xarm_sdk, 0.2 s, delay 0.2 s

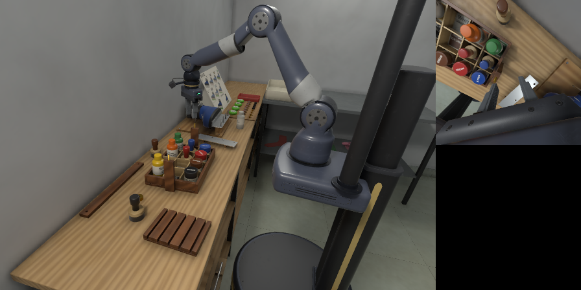R 589 -65 189, 0 0 -100, 84 -55 0, 46. Base. Camera 121 884 564, 29 -84 -45, -93 -35 5
arm.set_servo_cartesian([588.6, -65.0, 188.6, 179.9, 0.2, 56.8])
arm.set_gripper_position(354)
base.move(0.0, 0.0, 0.0)

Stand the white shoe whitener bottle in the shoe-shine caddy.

arm.set_servo_cartesian([553.1, -162.1, 181.7, 179.9, 0.3, 56.8])
base.move(-0.1, -0.1, 0.0)
